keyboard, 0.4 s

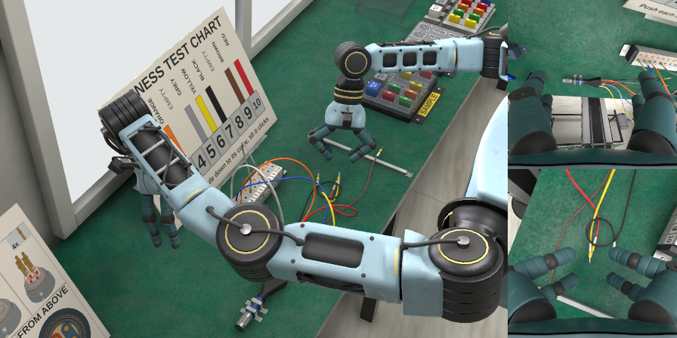R 198 1067 1110, -7 90 -43, -99 -2 11, 34, tips 19 -25 110, 19 25 109, -19 25 109, -19 -25 109. L -115 948 857, 33 94 -4, 33 -8 94, 112, tips 19 66 131, 19 -66 131, -19 -66 131, -19 66 131. Base. Camera 1121, 1 70 71, 100 -1 0

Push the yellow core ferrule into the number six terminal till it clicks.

R> d1 w1
